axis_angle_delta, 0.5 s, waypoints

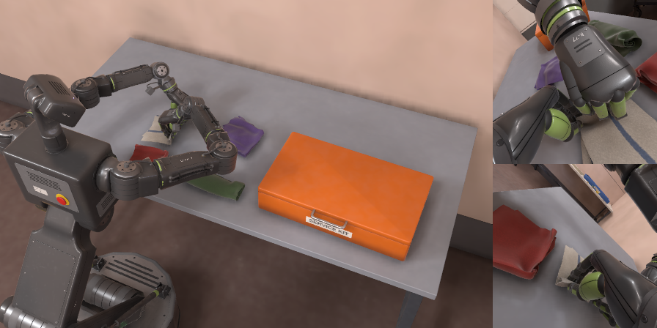R 480 -76 27, 4 8 -100, -2 100 8, 0, tips 14 37 125, 21 52 126, 4 52 125, -13 49 122, -28 50 110. L 564 -80 25, -14 4 -99, -2 100 5, 0, tips 14 -34 123, 21 -49 125, 4 -44 124, -13 -48 122, -28 -50 109. Base. Camera -788 -1031 1562, 60 30 -74, 42 -91 -2

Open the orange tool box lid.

right position: 0.0 0.0 0.0; gripper: 3.5; thumb: 0.1 -1.5 -0.1; index: -0.1 2.0 0.0; middle: -0.1 2.0 0.0; ring: 0.0 2.3 -0.1; little: 0.0 2.4 0.0
left position: 0.0 0.0 0.0; gripper: 3.7; thumb: 0.1 1.3 0.1; index: 0.0 -2.3 0.0; middle: 0.0 -2.9 0.1; ring: 0.0 -2.5 -0.1; little: 0.0 -2.5 0.0
base: 0.0 0.0 0.0
